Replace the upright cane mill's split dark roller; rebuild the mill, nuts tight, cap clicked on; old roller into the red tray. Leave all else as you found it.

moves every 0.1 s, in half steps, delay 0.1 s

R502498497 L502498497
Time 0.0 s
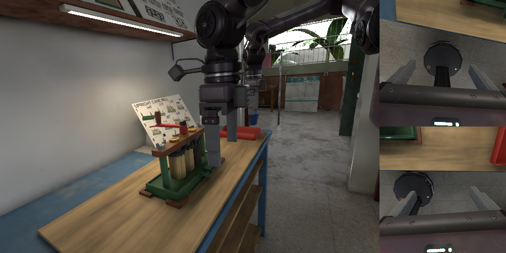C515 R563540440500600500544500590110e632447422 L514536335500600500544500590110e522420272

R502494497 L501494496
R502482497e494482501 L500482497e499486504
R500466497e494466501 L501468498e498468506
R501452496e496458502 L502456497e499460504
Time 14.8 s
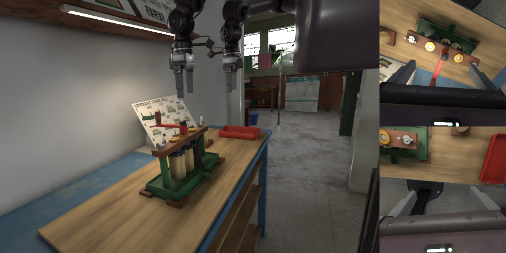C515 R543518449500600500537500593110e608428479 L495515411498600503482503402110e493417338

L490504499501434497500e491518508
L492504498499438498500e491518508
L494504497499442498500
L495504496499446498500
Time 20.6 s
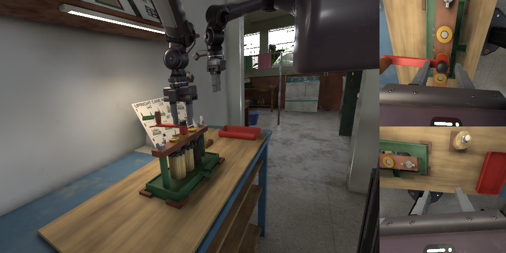C515 R529518458500600499537500593050e597425477 L491540411501600500585500447045e485438343

L501500497500500500470
hold
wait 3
L502494496
L502490496
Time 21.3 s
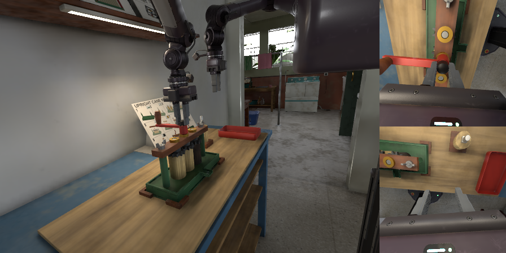C515 R529518458500600499537500593050e597425477 L491540411501600500585499447023e485438343

L501484497
R502498496 L502480496
L502478496
L501476497
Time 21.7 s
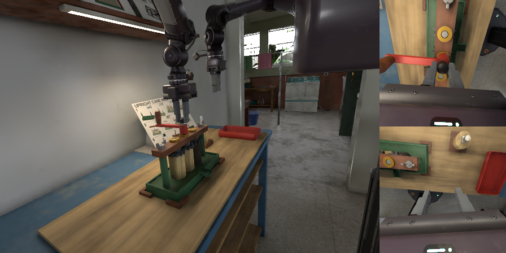C515 R529518458500600500537500593050e597425477 L491537411501600500585500447023e486436342

L499476498
L500478496
L501486495
hold
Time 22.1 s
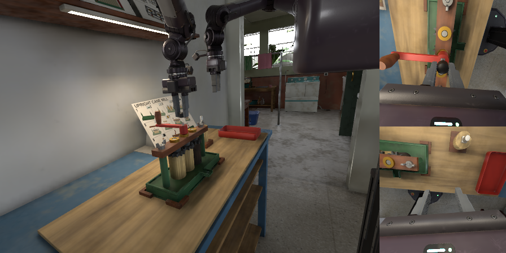C515 R529518458500600499537500593050e597425477 L491532411501600500585499447023e486434341

hold
hold
L499500487
R500498496 L497502472
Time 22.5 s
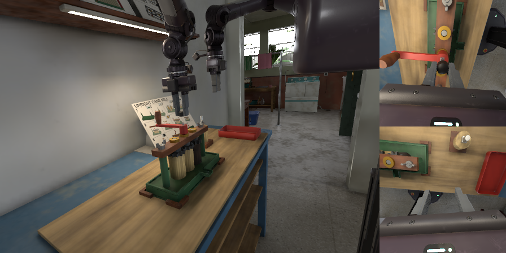C515 R529518458500600499537500593050e597425477 L491532410501600500585499447023e486434341

R492500486501502502500 L494504446
R482506473 L489506423
R467512452502504499500 L488508408e484494428
R452518433502508499500 L485510400e488496424
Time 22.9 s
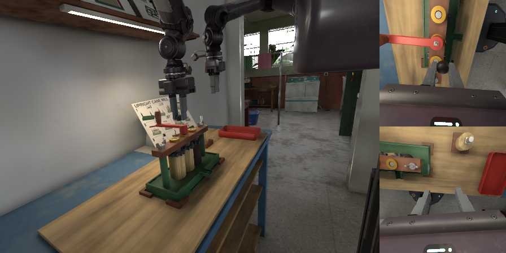C515 R526519454500600500538500593050e594425477 L489533398500600500585500447023e483434331

R441522423500508500500 L484512398e490500416
R437524421498508501500 L487514399
R438524418498508501500e409512456 L489520402498500501500
R438524418500508500500e410516449 L491532406
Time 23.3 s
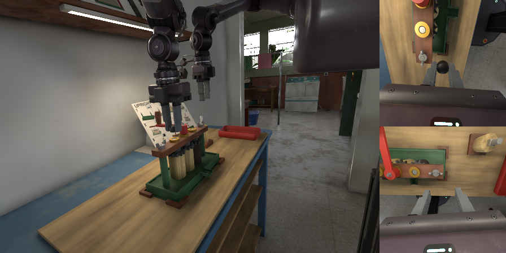C515 R512525438500600500544500590050e576426471 L485537375501600500585500447023e480433312

R438524418501508502500e414520444 L493548416e499546427
R439524420501508502500e422534446 L494562427500500500500e496568433
R440522426498508501500e430544451 L498576441e498580445
R448522435498508501500 L501586455e498574469
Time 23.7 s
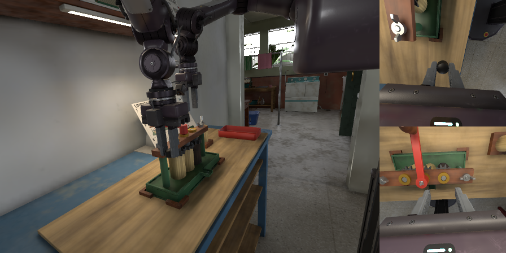C515 R498530419501600500549499587050e557431459 L484549358501600500585499447023e480442294

R464516454 L504592467e499568482
R482508473501504502500 L506594478e499564494
R496500489 L508592482
L506586483
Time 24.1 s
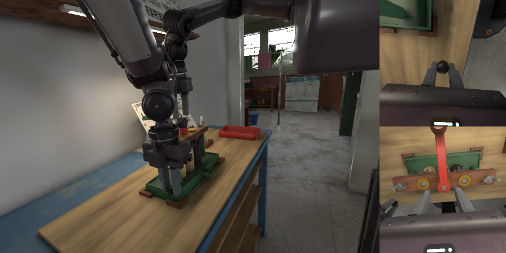C515 R490533410500600501553499585050e548436449 L484573350501600500585499447023e480461290

R503498501 L504568486
L504552491e504540500
Re497510502 L504538495
L503528498
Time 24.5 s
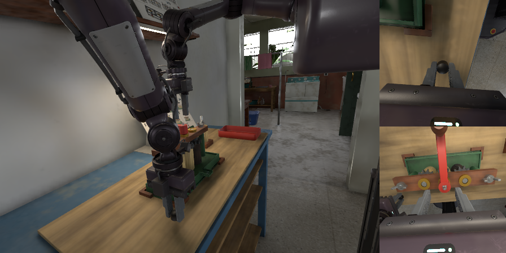C515 R490533410500600500553500585050e548436449 L484585348501600500585499447023e480467290

L503522501
L503518501500500500522
L503510501
L503502501
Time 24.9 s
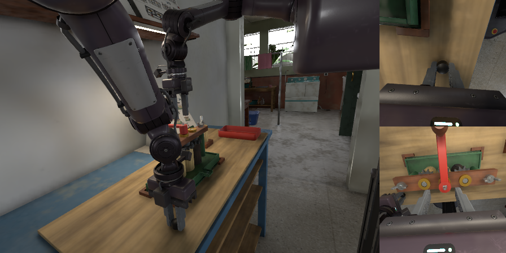C515 R490533410500600500553500585050e547437450 L484590347501600500585499447023e481471291

hold
hold
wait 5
R505498504 L505498504
R506498506
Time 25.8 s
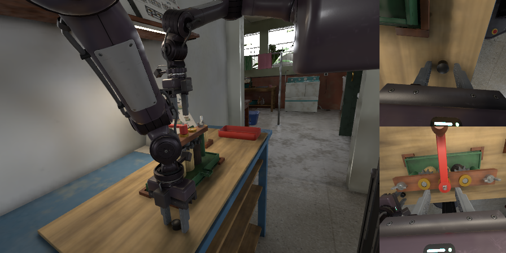C515 R490533410500600500553500585050e547437450 L484590347501600500585499447045e481471292

hold
hold
hold
R504512500 L501484502
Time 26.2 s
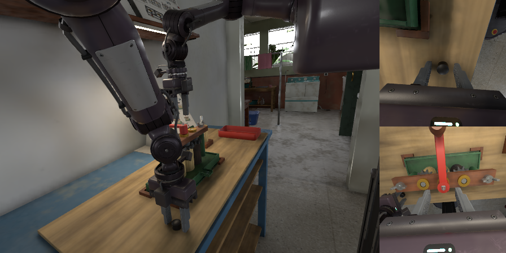C515 R490533411500600500553500585050e548437450 L485590348501600500585499447045e480471292

R507524500 L501466502
R509534499498498501500 L501440502
R507538500 L500418500
R507538500 L494404501
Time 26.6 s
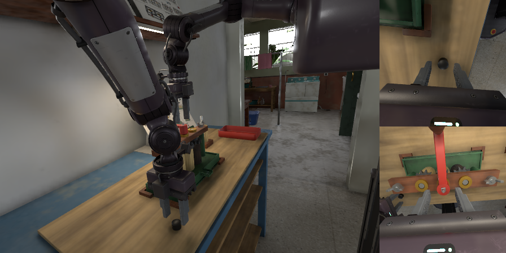C515 R491538411500600500552500585050e547440451 L484583348501600500585499447045e481468289

R504532500e491536501 L485398506e501452481
R503526501e494534501 L469398511e499452491
R503522501 L458404515e500458500
R503514501 L448410519
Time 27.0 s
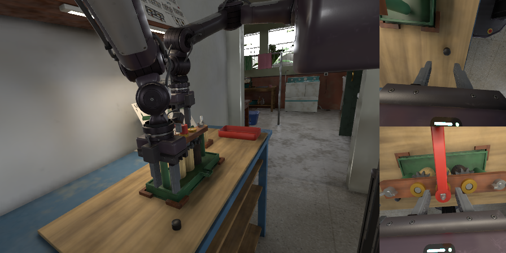C515 R491546410500600500552500585050e546447452 L480561349500600500585500447045e482458284

L439418522
L439426522e493458527
L443436522e493452532
L458452515e496462528
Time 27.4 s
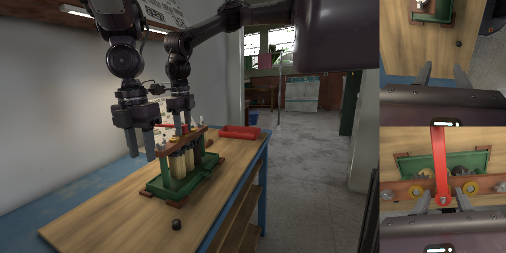C515 R491548410500600500552500585050e546448451 L465541354501600500585499447045e482447288

L476470510e498474520
L490486503e499482514
hold
hold
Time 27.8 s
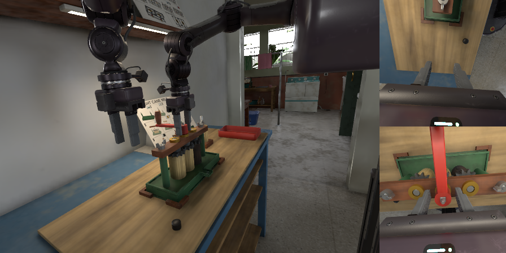C515 R491548410500600500552500585050e546448451 L460536356501600500585499447045e482443290

R504498502500500500460
R504498502500500500460 L504498502
R503498501500500500460
R503498501500500500460
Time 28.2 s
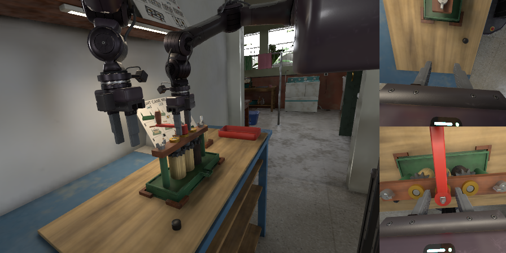C515 R491548411500600500552500585036e546448451 L460536356501600500585499447045e482443290

R504500500500500500470
hold
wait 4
R503488501
R503478501
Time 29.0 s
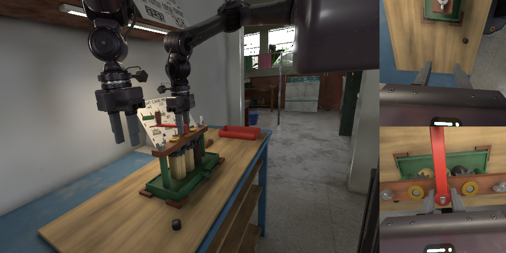C515 R491548411500600500552500585030e546448451 L460536356501600500585499447045e482443290

R502466499
R503462501
R504458500
R503456501
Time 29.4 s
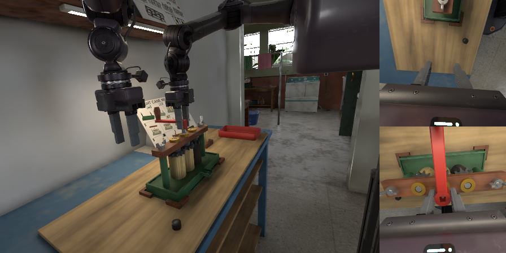C515 R491542411501600500552500585030e547445452 L460536356501600500585499447045e482443290

R503462501
R503468501
R503480501
hold
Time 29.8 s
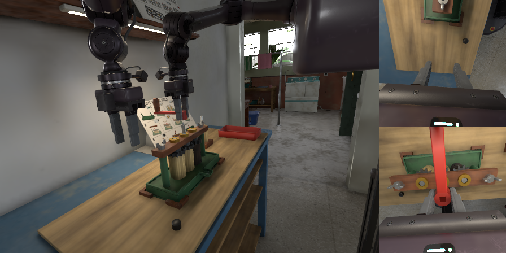C515 R491534410500600499552500585030e548441452 L460536356501600500585499447045e482443290

hold
hold
R514498508
R530500515e516492519
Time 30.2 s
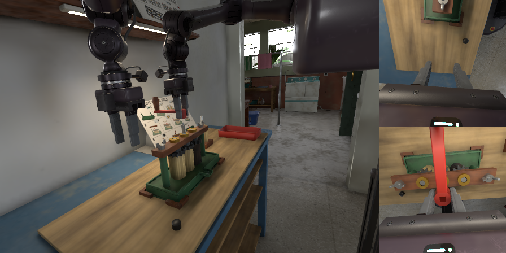C515 R492534411501600500552500585030e549441453 L460536356501600500585499447045e482443290

R554500529500500500500
R576500539499500498500 L505498501
R589502545496500498500 L509500511
R596504548498500497500 L515500521
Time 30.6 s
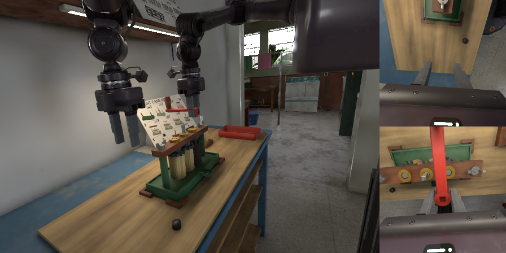C515 R504534417502600499552500585030e555440461 L460536356501600500585499447045e482442290

R599506551498500497500 L523502540
R597506550498500497500 L532506555
R596510548497500495500 L539508570
R594520549e581510539 L543510577
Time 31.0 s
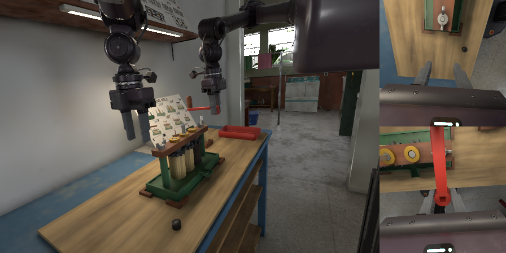C515 R528537430505600496552501585030e577442477 L466537369501600500585499447045e479443301

R583542546498500497500e567516528 L541508573
R571560542497500495500e555532523 L536506562
R552578534497500495500e531544514 L525504543
R534590526500500496500 L514504524
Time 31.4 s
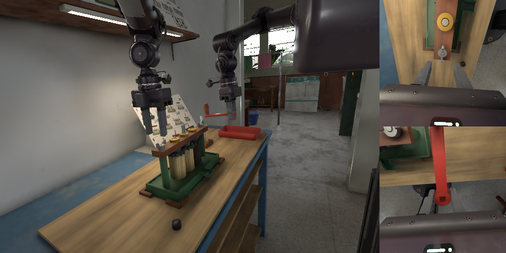C515 R544550439509599493552501585030e590449483 L474539383501600499585499447045e477444314

R521596520501498497500e498560504 L505502509
R514596515499498498500e501574502 L502500499e500502507
R514594515499500498500e499570498 Le500496504
R514586515
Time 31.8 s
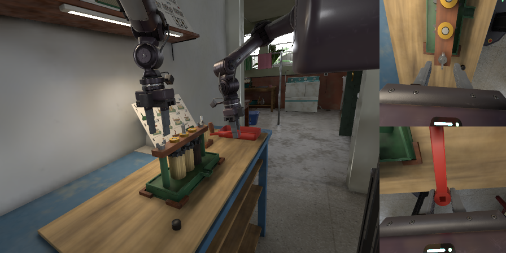C515 R547570443513599492551501586030e590460484 L474540384501600500585499447045e477444315

R511564510500500500500
R505544504
R502532499 L501498497
R501526497
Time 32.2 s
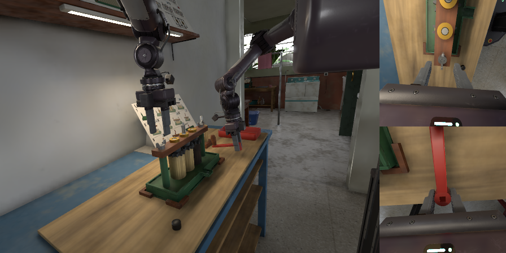C515 R549584446514599491551500586030e589469483 L475539385501600500585499447045e477444315

R501522497
R500522500500500500521
R502512499
hold
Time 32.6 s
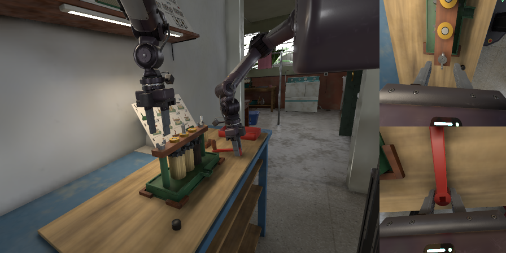C515 R549589445514599491551500586030e587472481 L475539384501600500585499447045e478444315

hold
hold
hold
hold
hold
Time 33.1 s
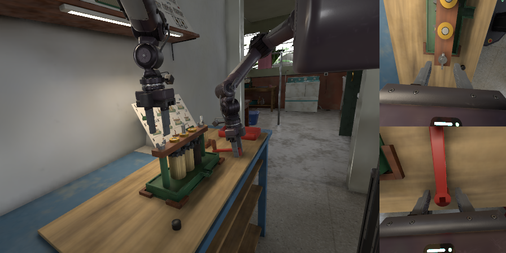C515 R549590446514599491551500586051e587472481 L474539384501600500585499447045e477444315

hold
hold
R498498497 L500498496
hold
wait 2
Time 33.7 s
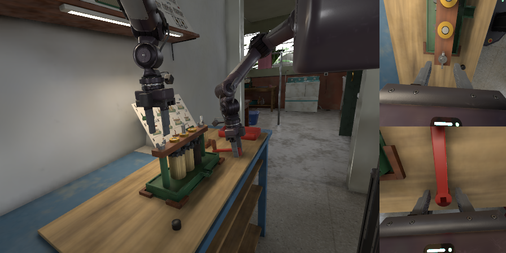C515 R548589445514599491551500586051e587472481 L474539384501600500585499447045e478444315

R501486497
R501470497
R500452500
R501442497
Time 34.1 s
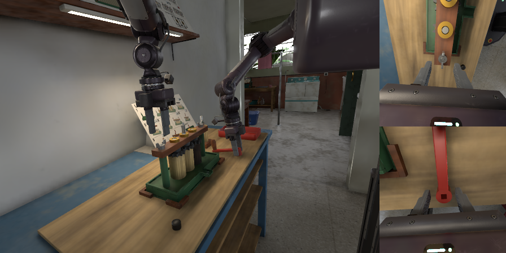C515 R548586445514599491551500586051e588471482 L474539384501600500585499447045e477444315

R500450496500498500500
R498462497501492502500
R494464497499482503500 L501500497
R491458496499474503500
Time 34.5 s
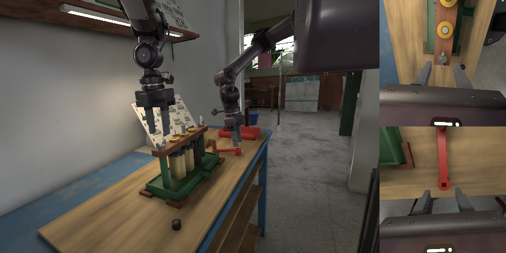C515 R548576445513599492549501587051e591466483 L474539384501600500585499447045e478444315

R488450495499468503500
R485446495499466503500
R486444492499464503500
R485444490499464503500e487468498 Le499502503
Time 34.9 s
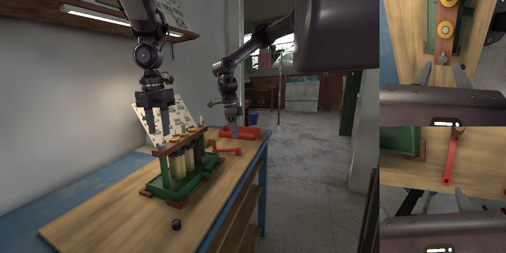C515 R545565444512599494527502596051e591461484 L474540384501600500585499447045e477444315

R484446493500464504500e490466499
R484446493500464504500e488468495
R483446491498464504500e487458494
R482450492499464503500e481454491
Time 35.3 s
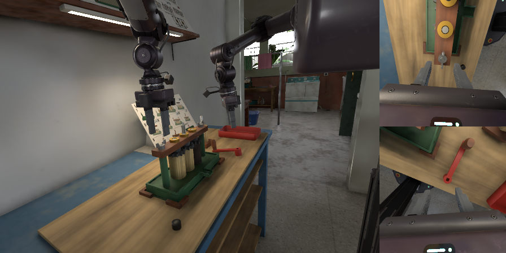C515 R541553443510599497499503600051e589454483 L474540384501600500585499447045e477444315

R478456494499464503500e480462489
R474462492499466503496e481474491
R470466492500466504500e477476488
R465472492499464505500e470464480
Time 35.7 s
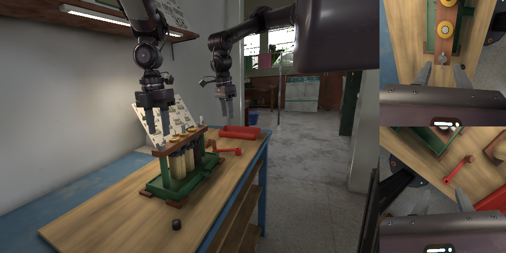C515 R536543442508600498472504596051e586446481 L474540384501600500585499447045e477444315

R461480493498464504500e467468480
R457486490500464504500
R452492489500464504500
R447496489499466505500
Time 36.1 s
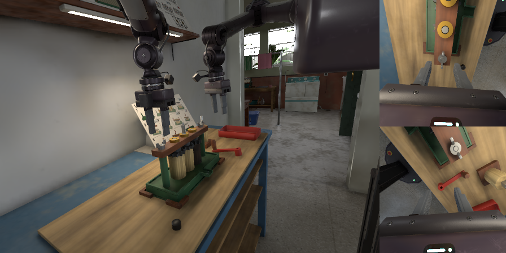C515 R526539440505600500443503582047e577439477 L474539384501600500585499447045e477444315

R447502492499466505500
R447504492500464504500
R450504490500466504500
R455502491498472504500
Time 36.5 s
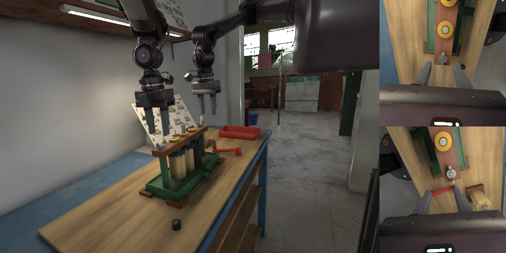C515 R515539438502600500425502566047e571439473 L474539384501600500585499447045e477444315

R469500495499480503500
R482500497501488502500
R494500497501494502500
hold
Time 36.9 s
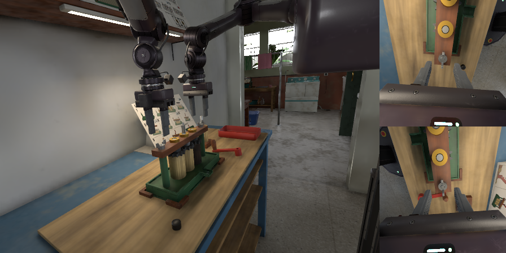C515 R507540437501600500415501553047e566439470 L474540384501600500585499447045e477444315

hold
hold
hold
hold
R516504495 L515502494
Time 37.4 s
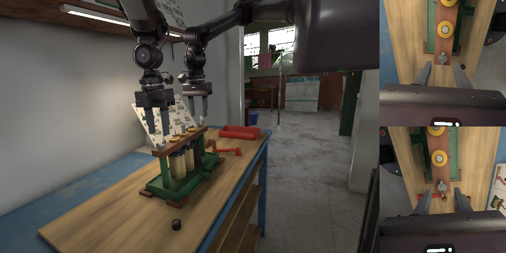C515 R507540437500600500415500552047e566439470 L474539384501600500585499447045e478444315

R531508489 L528508488
R547514482 L547516482501500502500
R559520477 L557522478
R546530484 L545528485
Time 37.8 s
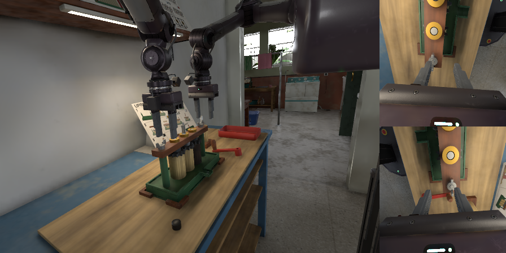C515 R516543433500600500415500552047e570441473 L483543380500600500585500447045e477446312

R524532498 L523532496
R509526511 L508526509
R501518518 L501518518e500502528
R502508520 L501508518e501498525
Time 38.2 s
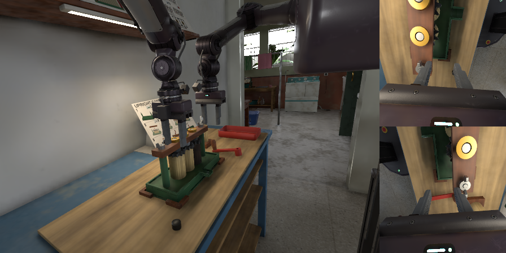C515 R519549434500600500415500552047e570444474 L486549381500600500585500447045e477449314

R503502517 L500500516
R498498513 L498498513
R495498507 L495498507
R496498505
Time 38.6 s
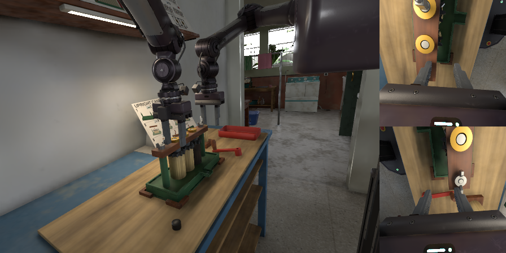C515 R518549438500600500415500552046e572444475 L485549385500600500585500447045e477449318

hold
hold
hold
R498498501 L496498500
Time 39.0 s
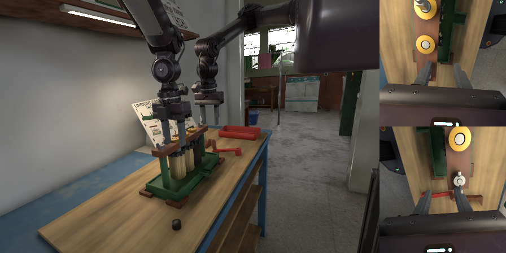C515 R518549438500600500415500552046e572444475 L485549385500600500585500447044e477449319

R493498504 L490498503
R484498509 L483498507
R474498506 L473498505
R465498500 L465498500
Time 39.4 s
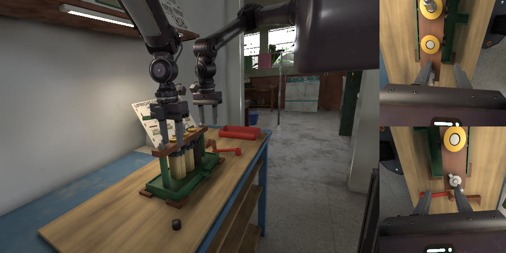C515 R516549440500600500415500552046e571444474 L482549386500600500585500447044e477449319

R469498486 L467500487
R475498473 L475500473
R481498464 L481498464
R487498461 L485498462
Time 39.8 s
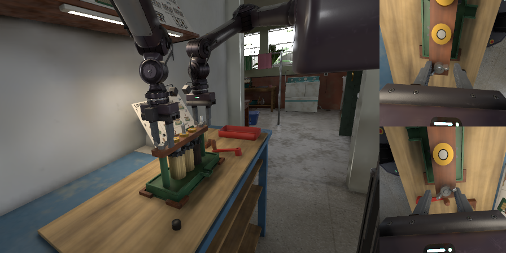C515 R509549436500600500415500553047e564445470 L475549382500600500585500447045e477449315

R500498461e479500484 L498498462
R514498464e491496493 L515498463
R528498472 L529498471
R538500482 L538498482
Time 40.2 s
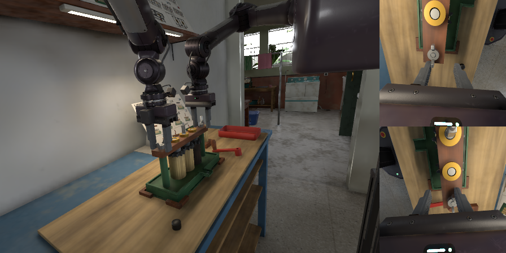C515 R509549429500600500415500552047e562445468 L476549376500600501585500447045e477448309

R541500499 L540500497
R539500514 L538500513
R530498527 L530498527e499496538
R523500531 L524498533
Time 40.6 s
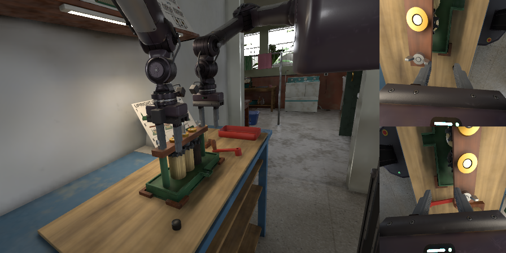C515 R517549430500600500415500552047e567445472 L484549376500600500585500448045e477448310

R516500535 L517498537
R509498539 L509498539
R491498536 L492498535
R477498528 L477498528
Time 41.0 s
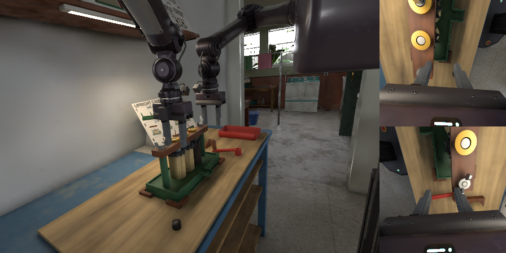C515 R519549437500600500415500552046e571445475 L486549383500600500585500447045e477449316

R467500515e478494485 L464498514
R461500504e470494480 L462498502
R465498488e471504482 L467500487
R475498473e471508482 L473500474
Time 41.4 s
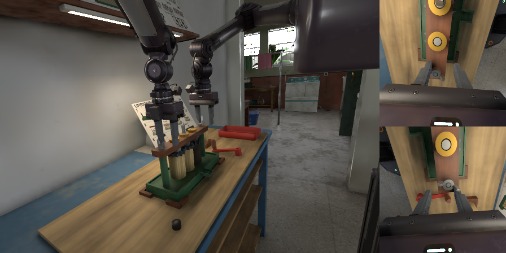C515 R511550439500600500415500552047e567444472 L478549386500600500585500447045e477449318

R481498464e474502483 L480498465
R487498461 L485498462
R499498459 L497498460
R513498462 L513500462
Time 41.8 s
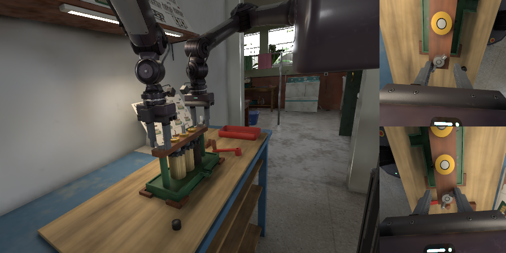C515 R508549433500600500415500553047e563445469 L474549380500600500585500447045e477448313

R529498471 L528500469
R538498482 L539498479
R541498499 L541498499
R538500513 L539498514
